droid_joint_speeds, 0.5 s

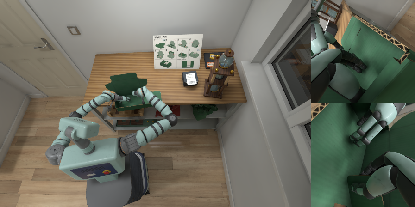R joints 43 78 -19 113 -115 69 127, 546 -295 880, 34 -16 -93, 42 91 -1, 2, tips 15 28 104, 16 44 102, 4 42 101. L joints 87 13 -53 80 87 -77 1, 516 -177 865, 24 -4 -97, 4 100 -3, 51, tips 11 -7 104, 17 -69 105, 3 -71 105. Torso joints 144. Base. Camera -166 -419 2001, 47 -1 -88, -16 -98 -8

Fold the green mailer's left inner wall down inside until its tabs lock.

[0.31, -0.13, -0.18, -0.41, 0.55, 0.35, -1.23, 0.59, -0.007, -0.024, 0.001, 0.003, 0.029, 0.006, 0.000, 0.030, 0.008, 0.00, 0.00, 0.00, 0.00, 0.00, 0.00, 0.00, 0.40, 0.003, -0.003, -0.001, 0.001, -0.003, -0.001, 0.000, 0.000, 0.000, 0.000, 0.000, 0.000, 0.000]
